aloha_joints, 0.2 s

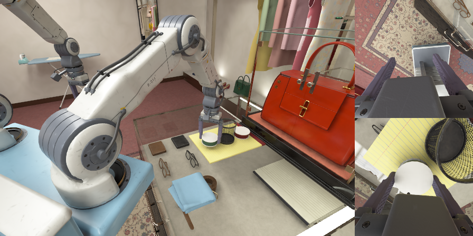R joints 14 59 84 0 38 -8, 770 -307 966, 0 0 -100, -9 -100 0, 75. L joints 6 16 126 0 38 -6, 609 221 1133, 0 0 -100, 0 -100 0, 80. Torso joints 875. Camera 118 -447 1469, 78 36 -51, 39 -92 -4
[0.108, 0.278, 2.205, 0.000, 0.659, -0.108, 1.00, 0.241, 1.026, 1.460, -0.006, 0.655, -0.147, 0.94, 0.875]

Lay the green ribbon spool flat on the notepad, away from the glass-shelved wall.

[0.108, 0.278, 2.205, 0.000, 0.659, -0.108, 1.00, 0.241, 1.039, 1.456, -0.006, 0.646, -0.147, 0.90, 0.875]
